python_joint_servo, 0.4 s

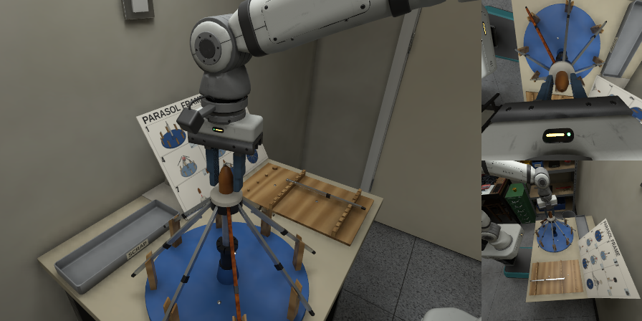R joints -12 9 103 0 68 -96, 509 97 246, 0 -1 -100, 95 32 0, 34. Torso joints 347. Base. Camera 208 404 537, 57 -65 -50, -75 -66 1
arm.servo_j([-0.215, 0.163, 1.792, -0.007, 1.186, -1.684])
arm.gripper.move(0.034)
torso.move(0.347)
base.move(0.000, 0.000, 0.000)

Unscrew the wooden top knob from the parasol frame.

arm.servo_j([-0.213, 0.161, 1.793, -0.001, 1.184, -0.777])
arm.gripper.move(0.033)
